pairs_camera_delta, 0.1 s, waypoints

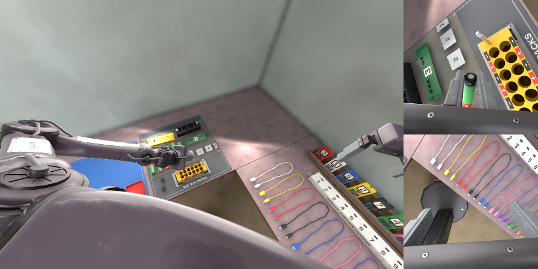R 430 77 377, 0 58 81, 94 28 -20, 110. L -60 122 776, 47 14 87, -9 99 -11, 17. Base. Head 20 54. Camera 1608, 0 -58 -81

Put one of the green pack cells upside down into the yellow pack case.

R: position x=+1 y=+0 z=+0 rotation rx=+0.0 ry=+0.0 rz=+0.0 | L: position x=+11 y=+2 z=-12 rotation rx=+0.1 ry=+4.9 rz=-24.3 grip=-6 | base forward=+0 left=+0 turn_left=+0.0 | head pan=-0.5 tilt=-0.2
